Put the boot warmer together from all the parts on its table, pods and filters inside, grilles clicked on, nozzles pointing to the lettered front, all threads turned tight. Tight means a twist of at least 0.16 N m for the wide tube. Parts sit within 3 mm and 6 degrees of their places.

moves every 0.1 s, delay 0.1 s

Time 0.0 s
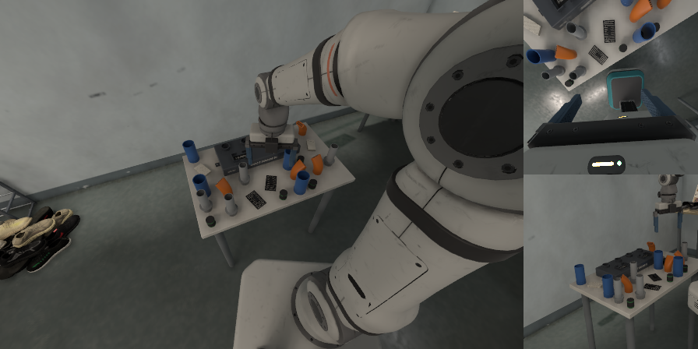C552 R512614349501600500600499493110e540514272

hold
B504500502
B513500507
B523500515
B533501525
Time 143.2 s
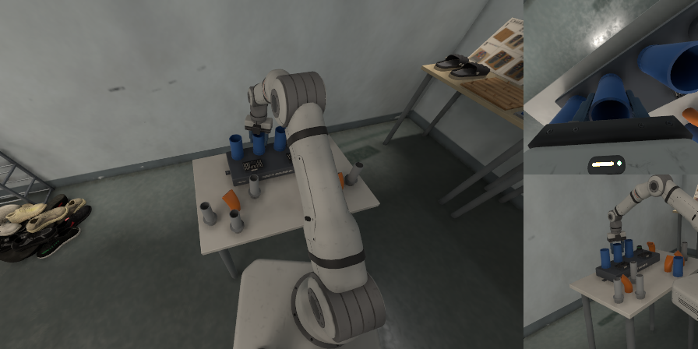C552 R502659421500600499595500467055e522557342

R501500501500554500500
R501500501500555500500
R501500501500555500500
R501500501500555500500
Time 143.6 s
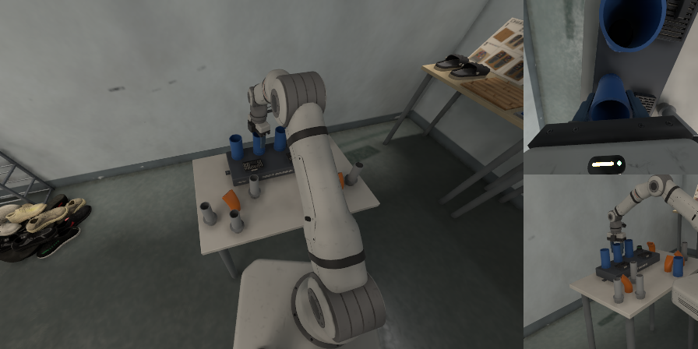C552 R502659421500600500542500409055e522557342

R501500501500555500500
R501500500500555500500
R501500500500555500500
R501500500500554500500
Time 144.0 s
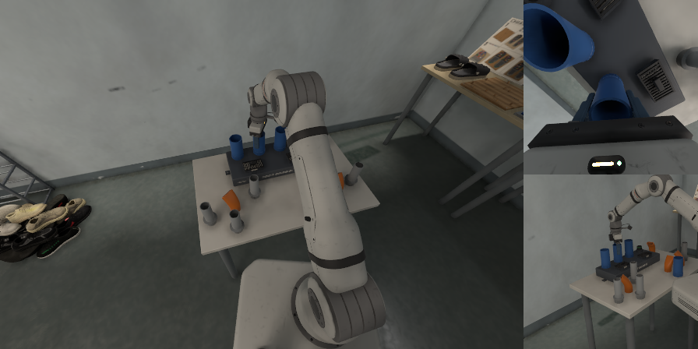C552 R502660421500600500463500407055e522557342

R501500500500549500500
R501500500500540500500
R501500500500525500500
hold
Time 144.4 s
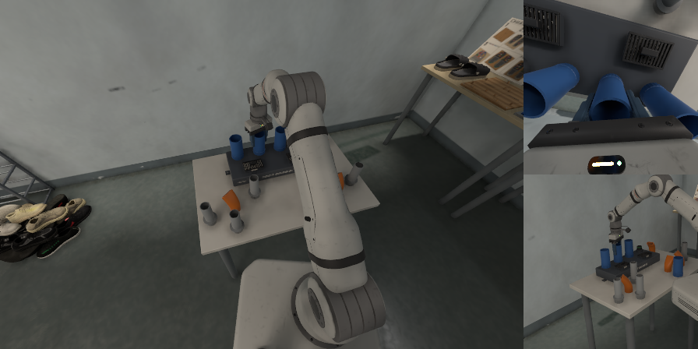C552 R503660421501600500414501449055e522557342

R501500500500502500500
hold
R501500500500500500510
hold
hold
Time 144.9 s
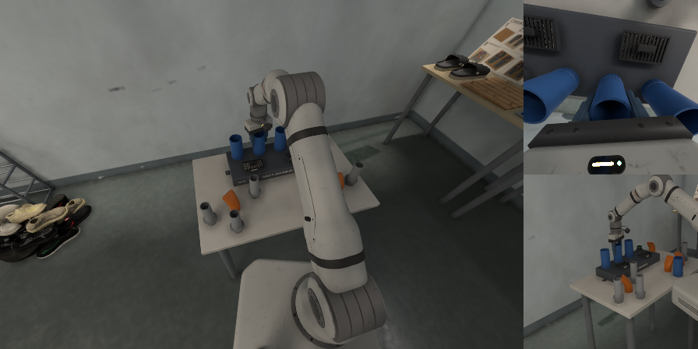C552 R503660421501600500412501453055e522557342

hold
R499500499500498500500
R499500499500488500500
R500499500500475500500
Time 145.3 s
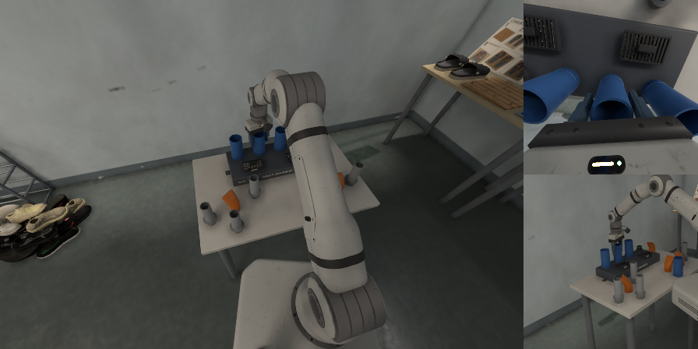C552 R503660421501600500412501452065e522557342

R500499500500462500500
R500500500500453500500
R500500499500449501500
R500500499500448501500
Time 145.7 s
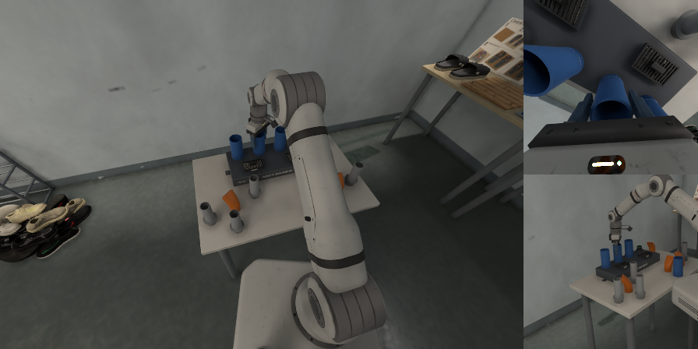C552 R503660421501600500447500415065e522557342

R500499500500448500500
R500499500500448500500
R500500500500448500500
R501500500500448500500
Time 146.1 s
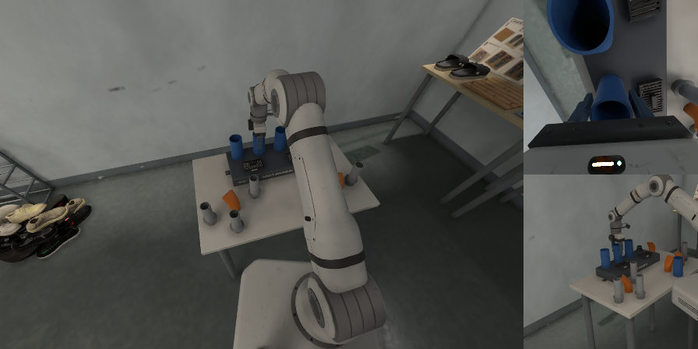C552 R503660421500600500521500402065e523557342

R500500499500448500500
R500500499500448500500
R500499500500447500500
R500499500500448500500
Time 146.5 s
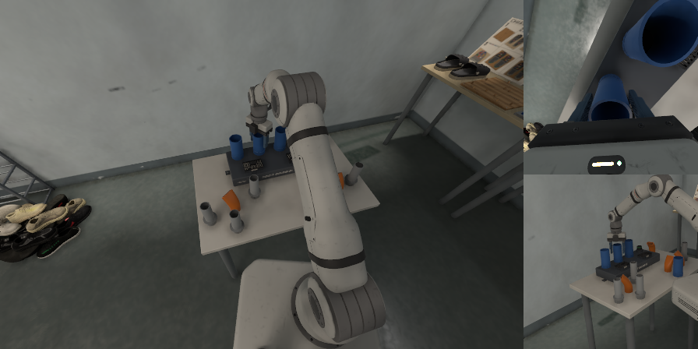C552 R503660421500600499583500444065e522558343

R500500500500454500500
R500500500500462500486
R500500500500476500500
hold
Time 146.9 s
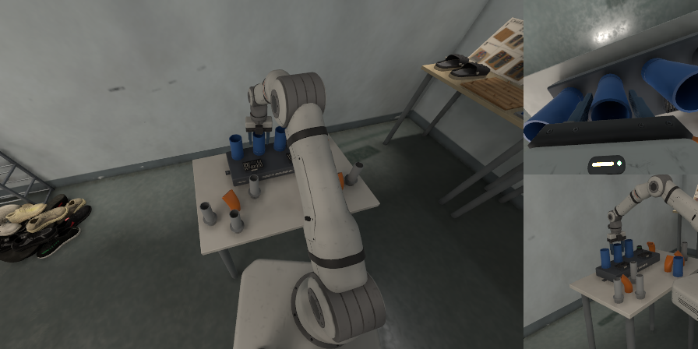C552 R503660421500600499600500509065e522558343

hold
R501500500500501500500
R501500500500512500500
R501500500500527500500
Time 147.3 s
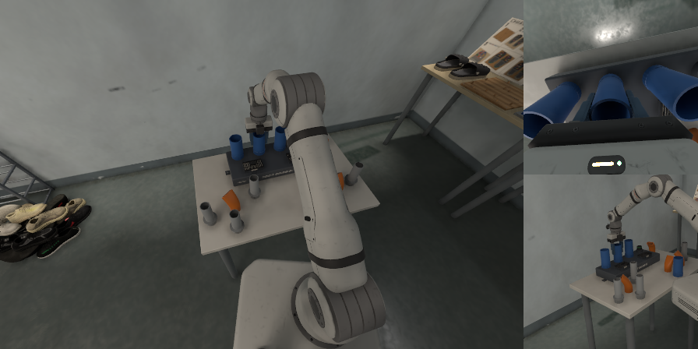C552 R503660421501600498599500517054e522558343

R501500500500542500500
R500500500500551500500
R500500500500556500500
R500500500500557500500
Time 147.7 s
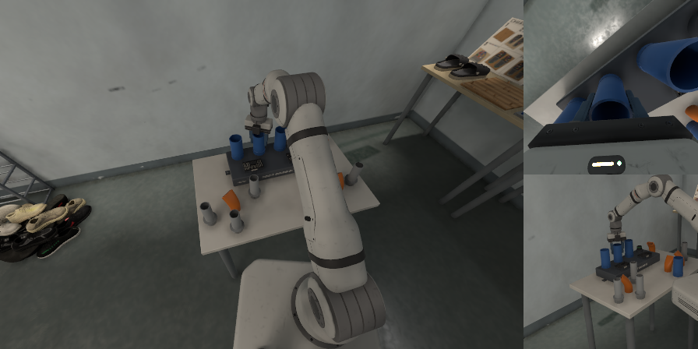C552 R503660421500600499593499463054e522558343

R500500500500556500500
R500500500500556500500
R500500500500556500500
R500500500500556500500
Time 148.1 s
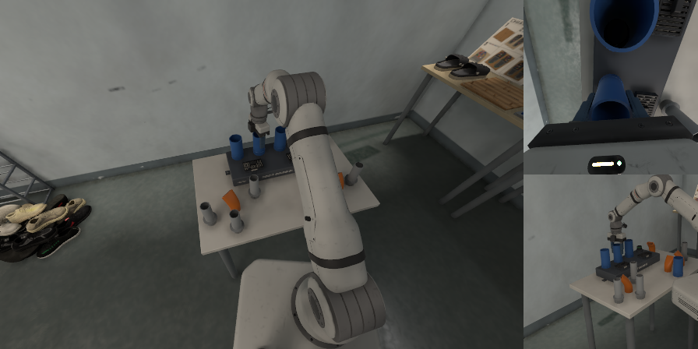C552 R503660421500600499535500406054e522558343

R500500500500550500500
R500500500500542500500
R500500500500536500500
R500500501500533500500
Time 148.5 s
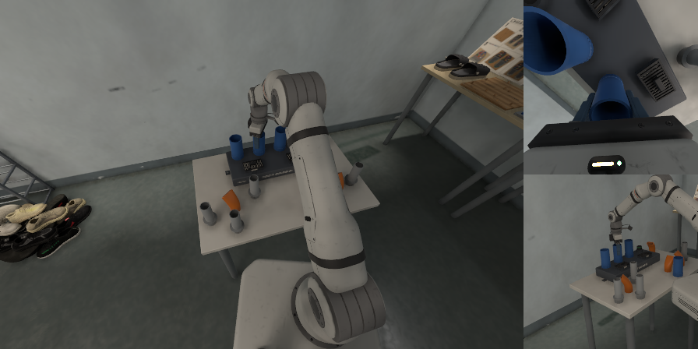C552 R503660421500600500463500407054e522557342

R500500501500530500500
R500500501500526500500
R500500501500517500500
R500500500500508500500
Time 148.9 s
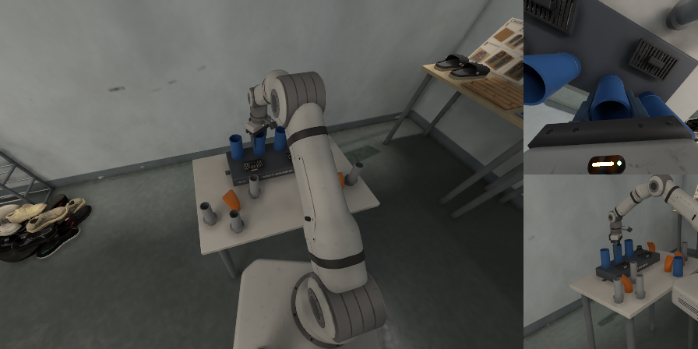C552 R503660421500600500428500431055e522558342

hold
hold
R501500500500502500511
hold
hold
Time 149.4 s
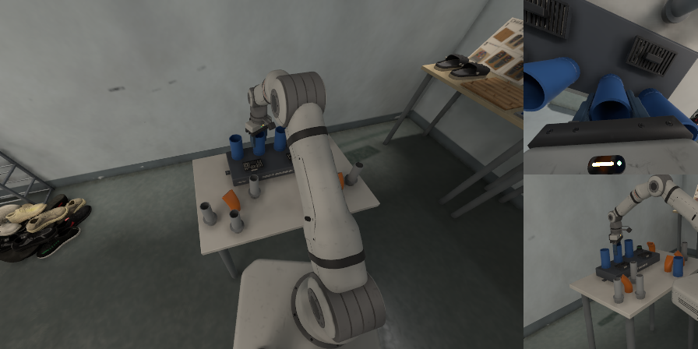C552 R503660421500600500424500434055e522557342

hold
hold
hold
R499493500
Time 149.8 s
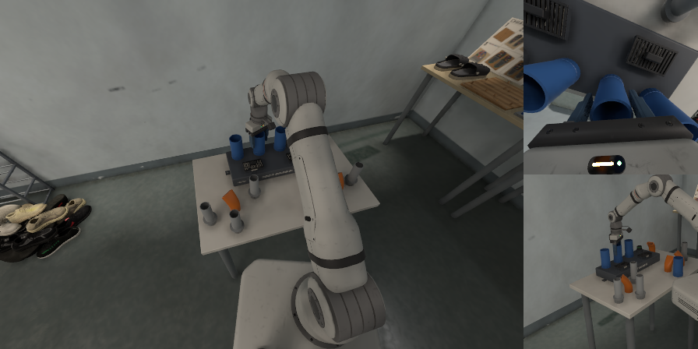C552 R503660421500600500423500436066e522558342

R499475500
R499456500500497500500
R499444498501489500500
R496443492500480500500
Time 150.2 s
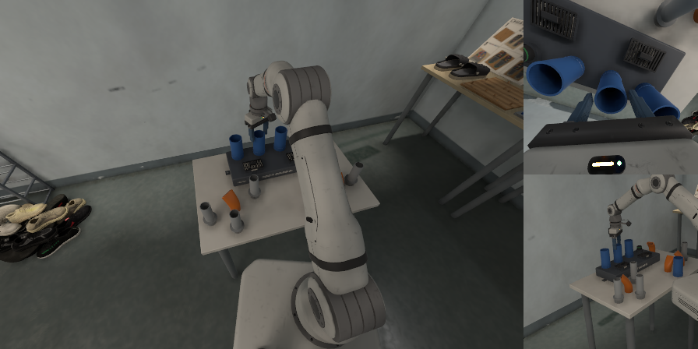C552 R502647421500600500426500433066e523554340

R489452480500473500500
R481468467500468500489
R474489454499465499500
R471504448499464499500
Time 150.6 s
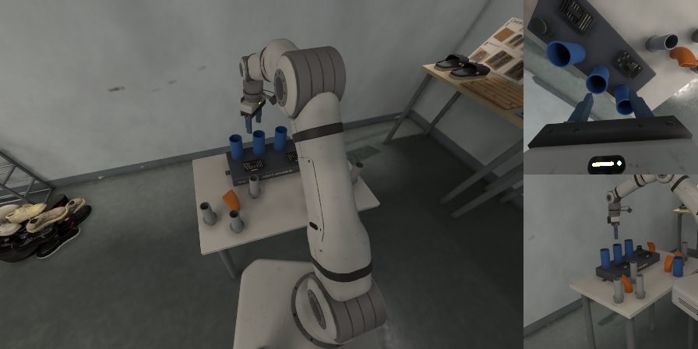C552 R497630411500600501459501409061e523542329

R469512446499463500500
R469514445499462500500
R470515445500462500500
R470516446500463500500
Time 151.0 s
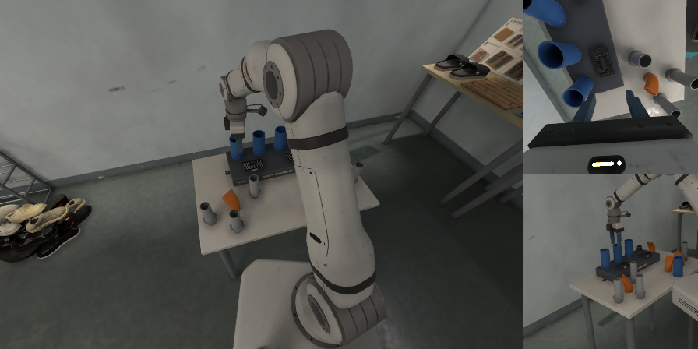C552 R483635388501600500514500401055e518533316

R469515445499463501500
R469515445499462501500
R470515446499462500500
R470515446499463500500
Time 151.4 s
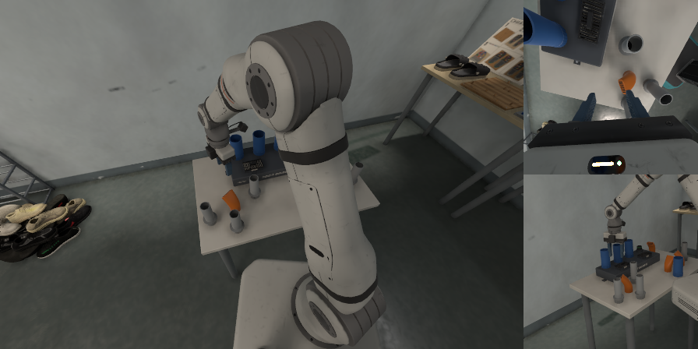C552 R470642365500600500565500424055e513528306

R469517446499463500500
R471518450500465501500
R477520460500470501500
R485518472499478500500
